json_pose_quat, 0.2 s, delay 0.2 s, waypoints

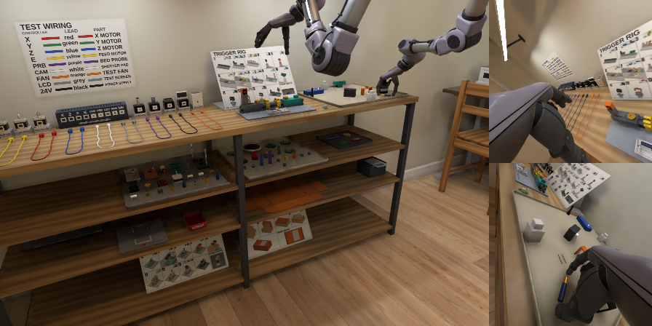R 538 -362 869, 1 1 -100, 76 64 2, 35, tips 16 12 124, 24 80 126, 5 43 74, -11 40 66, -27 37 59. L 473 334 1140, 12 23 -97, -62 -74 -25, 96, tips 15 12 123, 26 -105 124, 5 -106 125, -16 -106 122, -40 -102 103. Base. Camera -719 977 1236, 85 -35 -39, -40 -91 -5
{"right": {"position": [0.538, -0.362, 0.869], "rotation": [0.003, 0.422, 0.907, 0.009], "gripper": 0.035, "thumb": [0.016, 0.012, 0.124], "index": [0.024, 0.080, 0.126], "middle": [0.005, 0.043, 0.074], "ring": [-0.011, 0.040, 0.066], "little": [-0.027, 0.037, 0.059]}, "left": {"position": [0.473, 0.334, 1.140], "rotation": [0.128, -0.933, 0.336, -0.017], "gripper": 0.096, "thumb": [0.015, 0.012, 0.123], "index": [0.026, -0.105, 0.124], "middle": [0.005, -0.106, 0.125], "ring": [-0.016, -0.106, 0.122], "little": [-0.040, -0.102, 0.103]}, "base": [0.000, 0.000, 0.000]}

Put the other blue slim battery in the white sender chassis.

{"right": {"position": [0.537, -0.361, 0.867], "rotation": [0.004, 0.429, 0.903, 0.015], "gripper": 0.021, "thumb": [0.015, 0.021, 0.124], "index": [0.022, 0.073, 0.126], "ring": [-0.012, 0.040, 0.065]}, "left": {"position": [0.472, 0.334, 1.141], "rotation": [0.126, -0.934, 0.333, -0.016]}}
